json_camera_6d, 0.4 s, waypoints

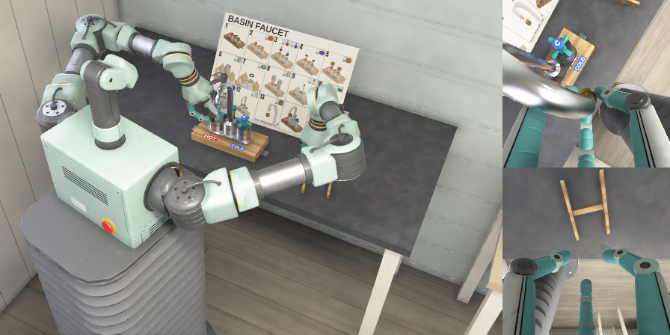R 185 -13 1757, -3 71 71, 56 60 -57, 50, tips 0 -32 146, 29 17 146, -29 17 146. L -118 -160 1823, 38 63 68, 53 45 -71, 27, tips 0 22 147, 18 -10 147, -18 -10 147. Base. Camera 2205, 3 -71 -71
{"right": {"position": [0.185, -0.013, 1.757], "rotation": [0.827, -0.379, 0.415, 0.561, 0.596, -0.574], "gripper": 0.050, "thumb": [0.000, -0.032, 0.146], "index": [0.029, 0.017, 0.146], "middle": [-0.029, 0.017, 0.146]}, "left": {"position": [-0.118, -0.160, 1.823], "rotation": [0.755, -0.635, 0.164, 0.535, 0.452, -0.714], "gripper": 0.027, "thumb": [0.000, 0.022, 0.147], "index": [0.018, -0.010, 0.147], "middle": [-0.018, -0.010, 0.147]}, "base": [0.000, 0.000, 0.000]}

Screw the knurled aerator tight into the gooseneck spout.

{"right": {"position": [0.185, -0.013, 1.757], "rotation": [0.830, -0.373, 0.415, 0.557, 0.600, -0.574], "gripper": 0.050, "thumb": [0.000, -0.033, 0.146], "index": [0.029, 0.017, 0.147], "middle": [-0.029, 0.017, 0.147]}, "left": {"position": [-0.116, -0.158, 1.821], "rotation": [0.030, -0.910, 0.412, 0.981, -0.053, -0.188], "gripper": 0.008, "thumb": [0.000, 0.010, 0.141], "index": [0.004, -0.002, 0.139], "middle": [-0.005, -0.002, 0.139]}, "base": [0.000, 0.000, 0.000]}
